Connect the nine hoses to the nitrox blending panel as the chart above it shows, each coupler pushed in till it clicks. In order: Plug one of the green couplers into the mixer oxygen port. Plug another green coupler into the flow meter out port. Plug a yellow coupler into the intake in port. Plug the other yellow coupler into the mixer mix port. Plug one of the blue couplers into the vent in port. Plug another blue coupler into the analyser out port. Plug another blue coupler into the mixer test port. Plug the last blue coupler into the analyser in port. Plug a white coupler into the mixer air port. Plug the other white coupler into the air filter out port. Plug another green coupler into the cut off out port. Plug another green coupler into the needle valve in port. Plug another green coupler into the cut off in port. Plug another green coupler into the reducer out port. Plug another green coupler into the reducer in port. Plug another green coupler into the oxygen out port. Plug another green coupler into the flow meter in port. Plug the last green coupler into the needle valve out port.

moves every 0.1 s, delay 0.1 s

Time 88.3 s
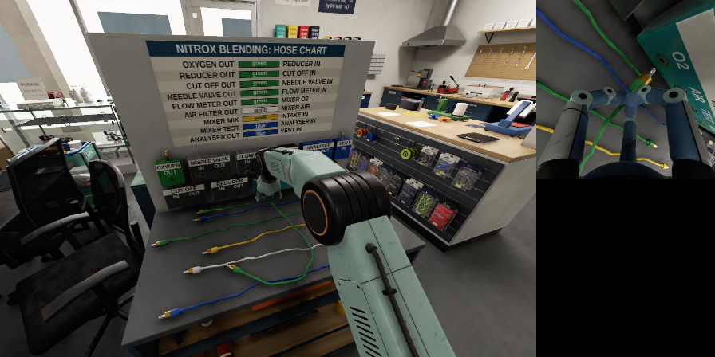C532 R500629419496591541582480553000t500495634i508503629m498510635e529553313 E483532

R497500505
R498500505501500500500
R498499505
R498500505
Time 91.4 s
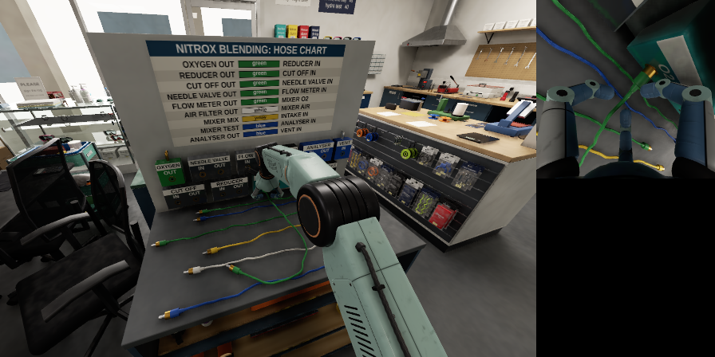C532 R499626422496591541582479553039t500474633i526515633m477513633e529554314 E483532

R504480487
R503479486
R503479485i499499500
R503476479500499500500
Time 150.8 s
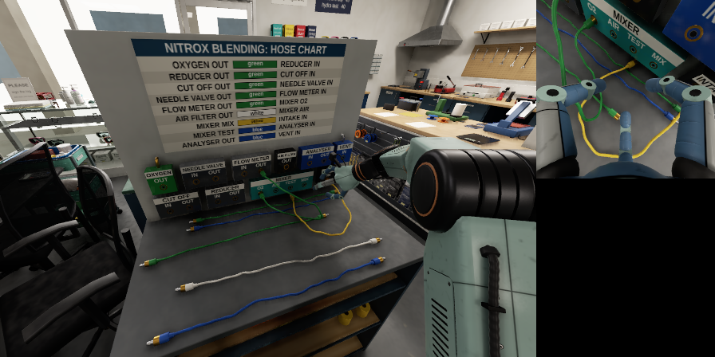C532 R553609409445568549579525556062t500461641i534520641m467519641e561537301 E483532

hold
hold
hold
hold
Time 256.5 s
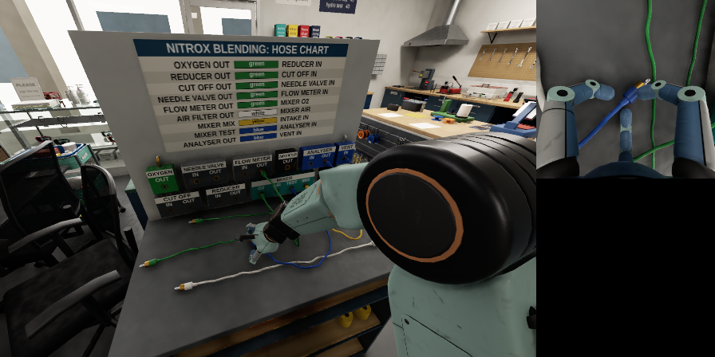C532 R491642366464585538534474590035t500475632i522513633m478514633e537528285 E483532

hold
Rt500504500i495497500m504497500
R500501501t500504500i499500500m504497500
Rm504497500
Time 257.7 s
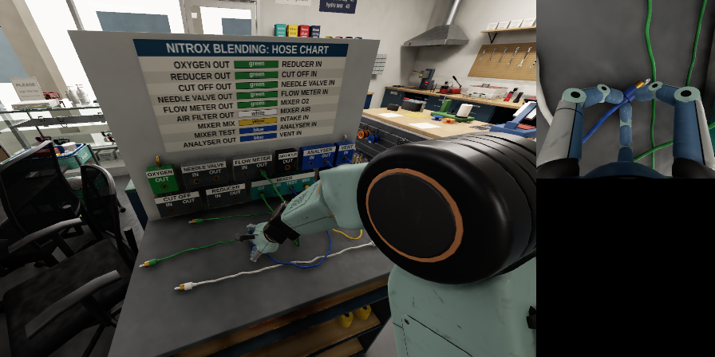C532 R491642366464585539534473590016t500489633i519511633m488507632e537528285 E483532

Rt500500499
Rt500502497i495496496m505497497
hold
Rt500503499i495496498m504497498
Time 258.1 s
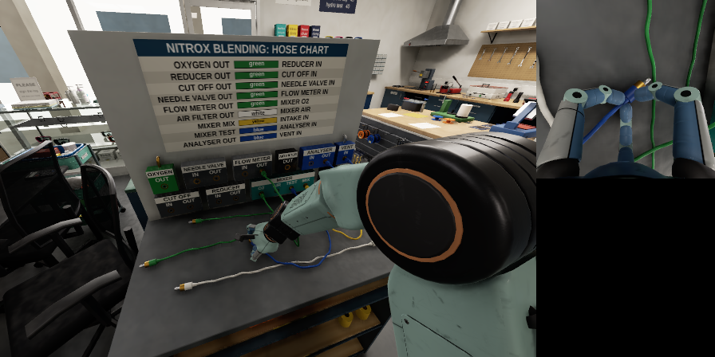C532 R491642366464585539534473590013t500490632i517510631m488507632e537528285 E483532

Rt500504498i496498499m504497497
Ri496498499m505496497
R500499500t500504497i496497499m506496496
R503491497t500505497i495497499m507495496
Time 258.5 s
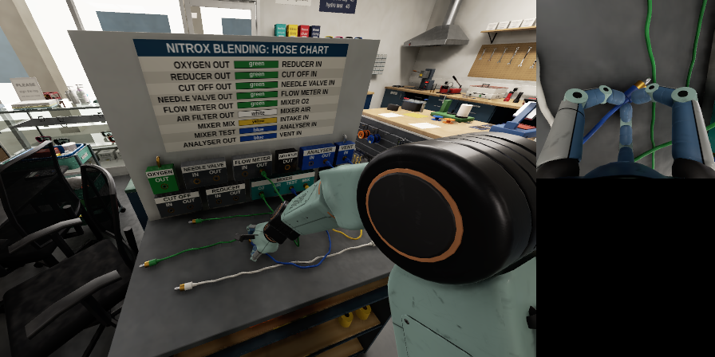C532 R491642366464585539534474590010t500490632i514508630m489507632e537528285 E483532

R506480493t500506496i495497498m508495495
R510468490500501500500t500507496i495497498m508494494
R512460488499503500500t500508495i495497497m509494493
R511452490499505499500t500509494i495497497m510493492
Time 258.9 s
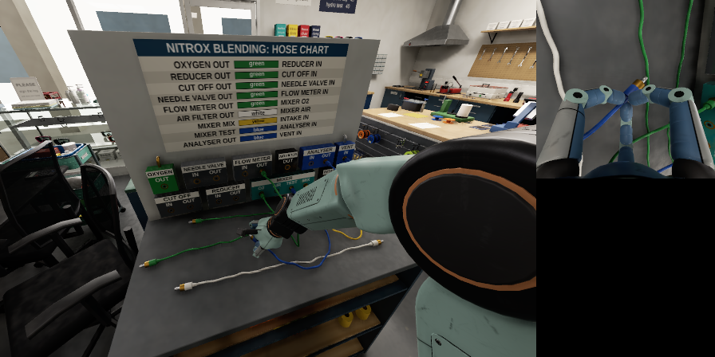C532 R494632363464585539535474590006t500491633i510506628m490508632e540524278 E483532

R511451496499506499500t500509494i496498498m511492492
R522458509499508499500t500509494m511491491
R534470521499509499500t500509494i496498499m512490491
R541480528499510499500t500510493i496497498m513489490
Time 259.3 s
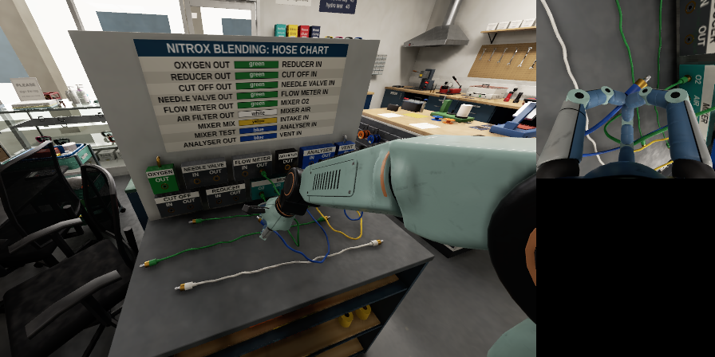C532 R504612366469585542546475585003t500492633i507504627m491509632e545519265 E483532

R543487529499511499500t500511492i495497497m514489489
R545490530499511498500t500512491i494496496m514488487
R544492530499511498500
R545493531498512499500t500513491i493495495m516487486
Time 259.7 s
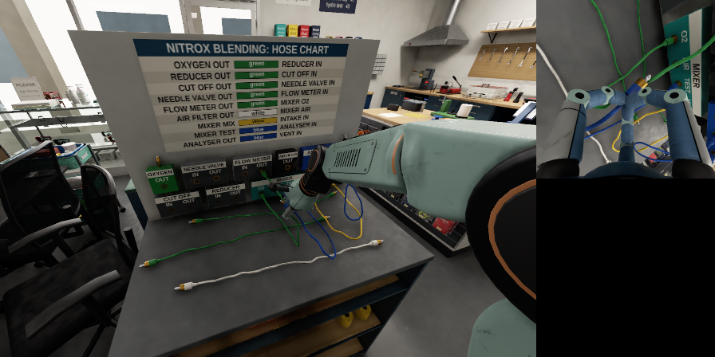C532 R521607377476587544557475579002t500493633i506504627m491509633e546520268 E483532

R545493530499512499500
R545492531499511499500t500514489i492494493m517487484
R543491531499511499500t500515488i491494492m518486483
R542489534499510499500i490493492m518485482
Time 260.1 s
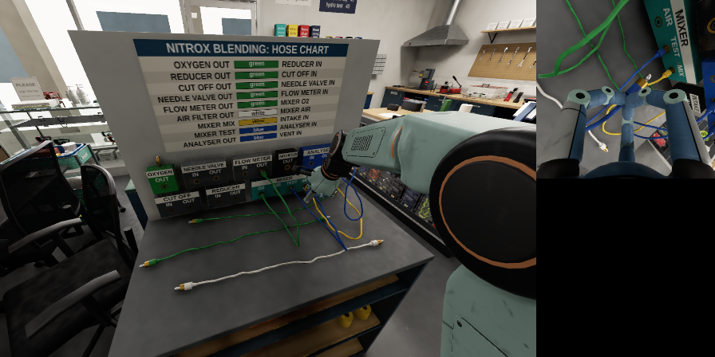C532 R541604390484588545569477569002t500493633i506505628m492509633e547523278 E483532

R538489536499509499500t500516488m519485482
R528492541500509499500t500516487i489492491m519485481
R516496546500507499500t500517486i489492490m520484480
R503501543500505499500t500518486i488491489m521484479
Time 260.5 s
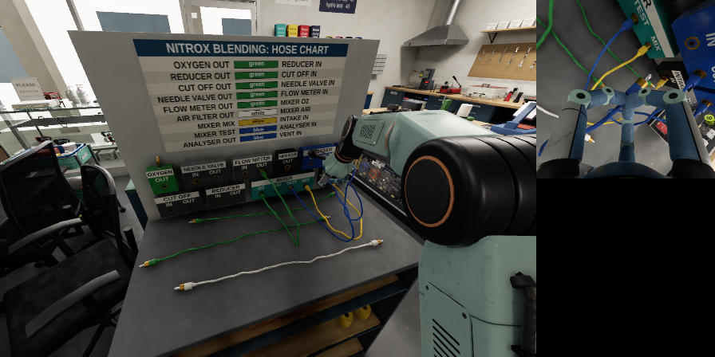C532 R555600410491589545578478559002t500493633i506505628m492509634e552533296 E483532

R494505536t500518485m521483478
R492505526i487491488m522483477
R494504518t500519484i486490487m523482476
R497502509t500518485i487491488m521483478
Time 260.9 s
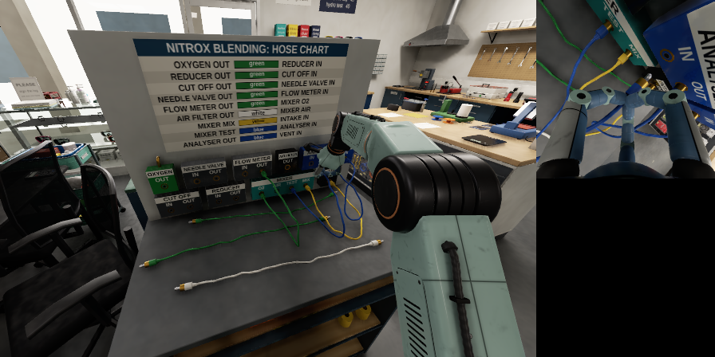C532 R553602422493589545579478557001t500493634i505505628m492509634e552542307 E483532

Rt500515488i491493492m518485482
hold
hold
hold
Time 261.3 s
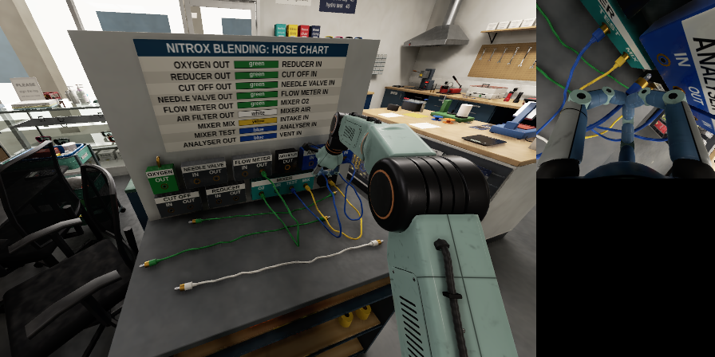C532 R553602423493589545579477557001t500493634i505505628m492509634e552543308 E483532

R499500502501500500500
R498499504502499500500
R497499505503498500500
R498499505503498500500
R498499505503499501500
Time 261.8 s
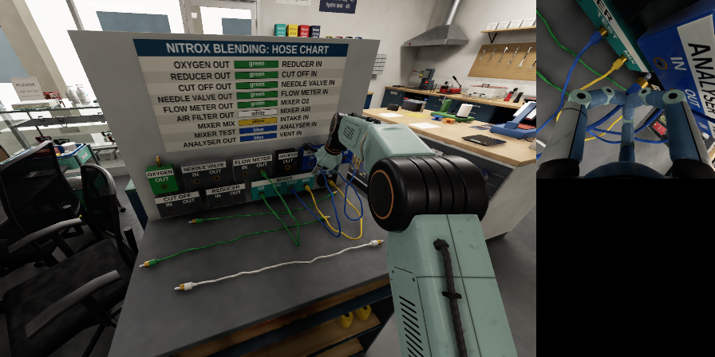C532 R552601424492587548578475558001t500493634i505505628m492509634e551543308 E483532

R498499505503499501500
R498500505503498500500
R498500505502498500500
R498499505
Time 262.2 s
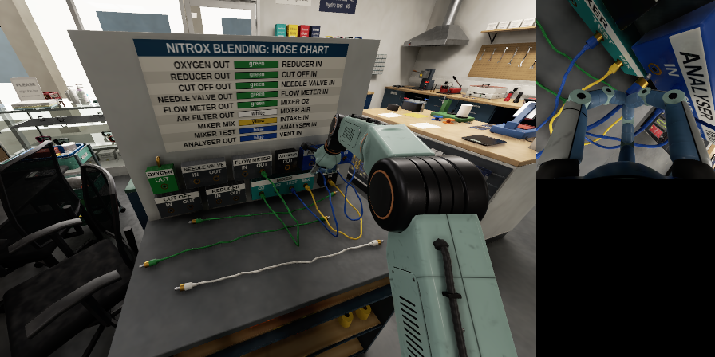C532 R551601427490585551577474558001t500493634i505505628m492509634e552543308 E483532

R498499506501499500500
R498500506
R498500505
R498501505
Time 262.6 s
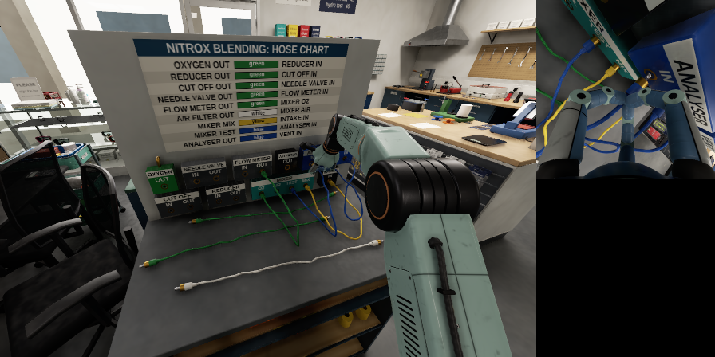C532 R550601429490585552576473559001t500493634i505505628m492509634e552545310 E483532

R498501506t500516487i490492491m519484481
R498501507t500518485i488491489m521483478
R498501507t500520483i486490486m523482475
R498500508i485490486m524482474
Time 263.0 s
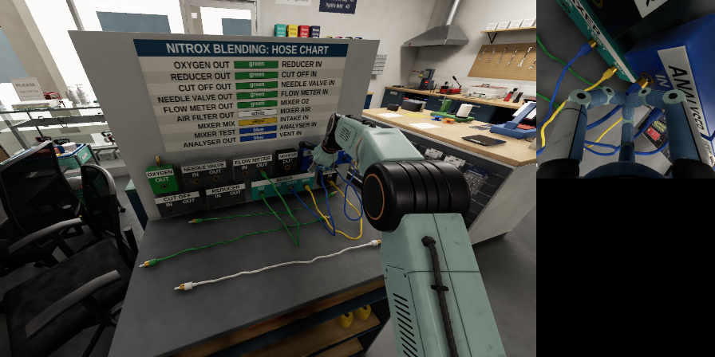C532 R550601431490585552576473559001t500493634i505505628m492509634e551547312 E483532

R498501509
R497501510
R496501510
R497501509m524482474
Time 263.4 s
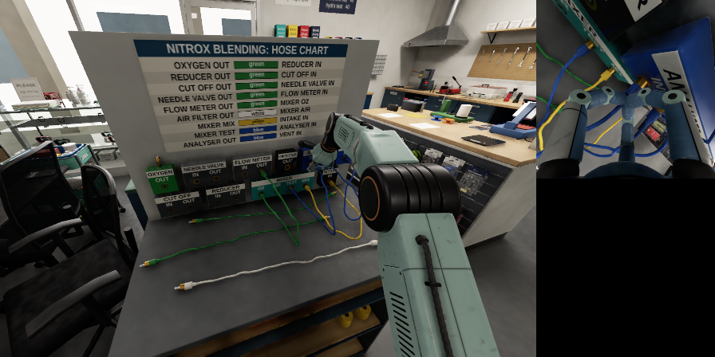C532 R549601433490585552576473559001t500493634i505505628m492509634e551549314 E483532

Rt500521482
hold
hold
R499501504t500520483i487491487m523483475
R500500501500501500500t500509490i496496494m514489485
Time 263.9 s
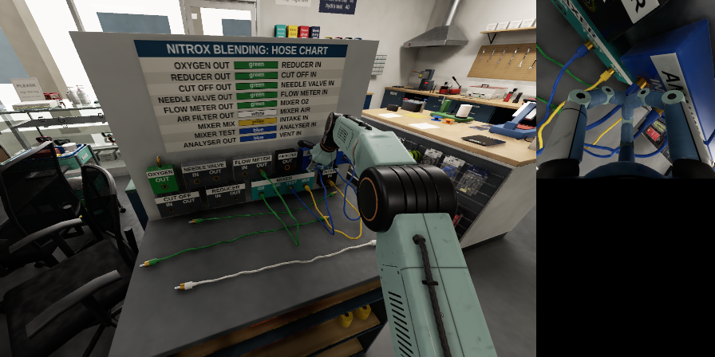C532 R549601433490585552576473559001t500493634i504504628m492508634e551550315 E483532

R500500499500501500500t500493497i509503502m497499495
R501500498t500483500i517508505m487504499
R501499496t500481501i517509506m484505500
R501500495t500488501i515508505
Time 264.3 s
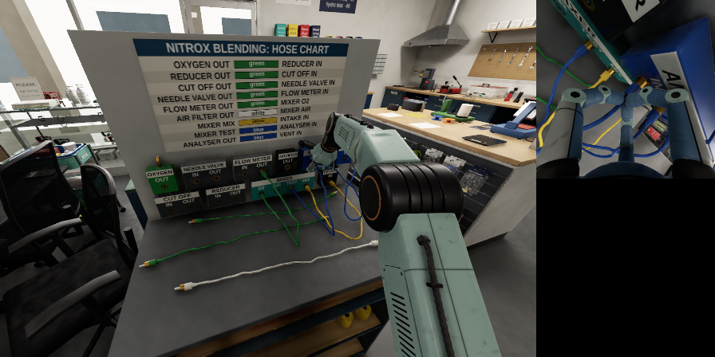C532 R550601432490585552577473558012t500485632i511506629m488508631e551548312 E483532

R501499495i508504502m495502501
R502497494t500500499i502501500
R503492492t500501500i499500500m501500500
R504489490
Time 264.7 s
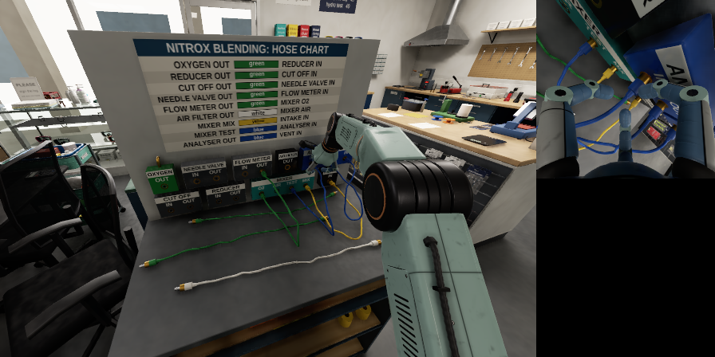C532 R550600430490585552577473558038t500473633i524514633m477513633e551545310 E483532

R504484488
R504480486
R503478486
R503478485
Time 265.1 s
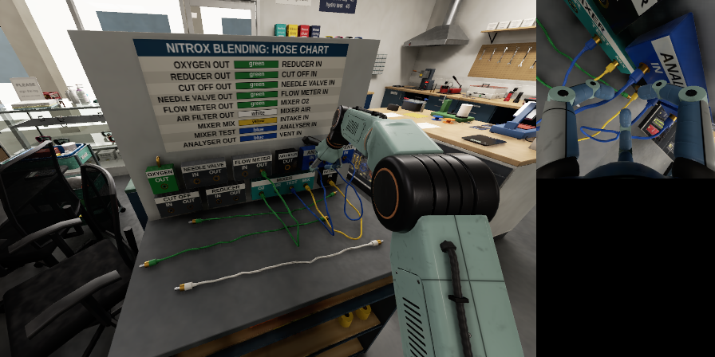C532 R552593425490585552577473558036t500474633i523513633m478513633e552540305 E483532

R506478478500504500500
R510481470499509500500
R515499464499516500500
R519519461499524500500
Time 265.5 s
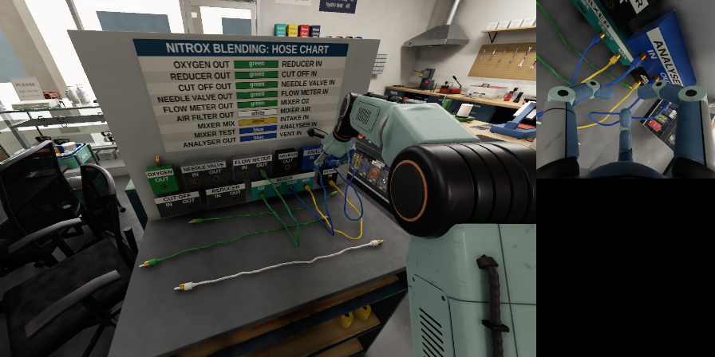C532 R556584413495585553582473551036t500474633i523513633m478513633e551530292 E483532

R519529463498528500500
R519530464498531500500
R518528467499532500500
R517528468499532500500
